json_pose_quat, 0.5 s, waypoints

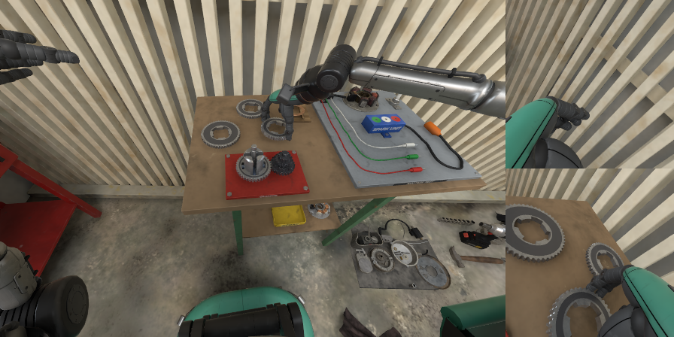R 578 -147 861, 0 0 -100, 88 47 1, 86, tips 14 -5 124, 24 96 125, 6 97 125, -10 41 57, -22 42 51. L 535 260 1079, 75 -57 -34, -60 -80 2, 96, tips 15 12 123, 21 -106 124, 4 -106 125, -13 -107 122, -28 -104 102. Base. Camera 180 -12 1198, 59 -11 -80, -14 -99 3
{"right": {"position": [0.578, -0.147, 0.861], "rotation": [0.001, 0.513, 0.858, 0.003], "gripper": 0.086, "thumb": [0.014, -0.005, 0.124], "index": [0.024, 0.096, 0.125], "middle": [0.006, 0.097, 0.125], "ring": [-0.010, 0.041, 0.057], "little": [-0.022, 0.042, 0.051]}, "left": {"position": [0.535, 0.260, 1.079], "rotation": [0.190, 0.778, -0.253, 0.542], "gripper": 0.096, "thumb": [0.015, 0.012, 0.123], "index": [0.021, -0.106, 0.124], "middle": [0.004, -0.106, 0.125], "ring": [-0.013, -0.107, 0.122], "little": [-0.028, -0.104, 0.102]}, "base": [0.000, 0.000, 0.000]}

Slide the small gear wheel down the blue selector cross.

{"right": {"position": [0.578, -0.147, 0.873], "rotation": [0.001, 0.515, 0.857, 0.002], "gripper": 0.072, "thumb": [0.016, 0.019, 0.126], "index": [0.023, 0.083, 0.126], "middle": [0.006, 0.086, 0.125], "ring": [-0.010, 0.042, 0.056]}}
